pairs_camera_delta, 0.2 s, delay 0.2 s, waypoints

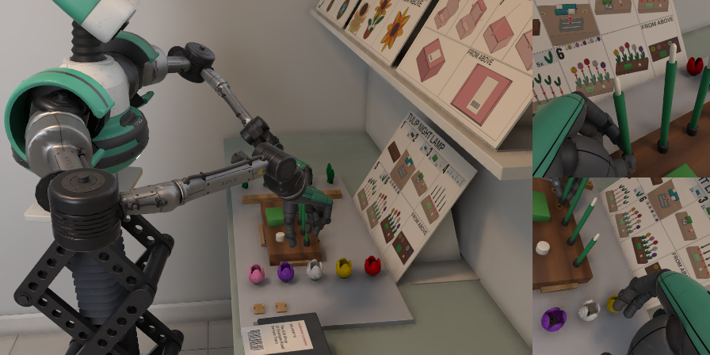R 73 115 1141, 2 92 40, 65 -32 69, 47, tips 15 16 125, 24 77 125, 6 78 126, -10 40 66, -21 39 59. L 81 59 1452, 5 99 -13, -99 7 14, 0, tips 16 -38 124, 17 -57 125, 7 -45 63, -10 -42 56, -22 -42 51. Base. Camera 723, -2 -91 -40

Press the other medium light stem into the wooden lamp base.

R: position x=-1 y=+0 z=+0 grip=+1 thumb thumb_x=+1 thumb_y=+0 thumb_z=+0 index index_x=+0 index_y=+0 index_z=+0 middle middle_x=+0 middle_y=+1 middle_z=+0 ring ring_x=+0 ring_y=+0 ring_z=+0 little little_x=+0 little_y=+1 little_z=-1 | L: position x=+0 y=+19 z=+10 rotation rx=-0.1 ry=+0.1 rz=-0.6 grip=+1 thumb thumb_x=+0 thumb_y=-11 thumb_z=-4 index index_x=+1 index_y=+9 index_z=-4 middle middle_x=+0 middle_y=+0 middle_z=+0 ring ring_x=+0 ring_y=+0 ring_z=+0 little little_x=+1 little_y=+1 little_z=+1 | base forward=+0 left=+0 turn_left=+0.0
